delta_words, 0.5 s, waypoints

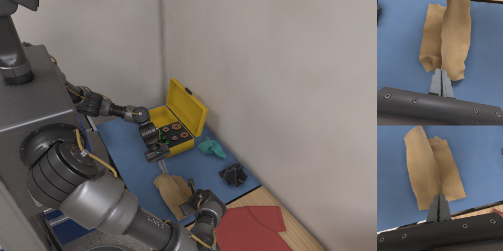R 34 1014 664, -15 85 50, 87 -13 48, 2. L -85 1014 854, 35 87 -35, -86 16 -48, 2. Base. Camera 1072, 2 65 76, 100 -3 0

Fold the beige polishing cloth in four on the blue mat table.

R right 38 down 25 away 24 tipnear 5 ccw 2 tipleft 3 open 4 L right 38 down 25 away 23 tipnear 2 ccw 2 tipleft 6 close 2 B500500500
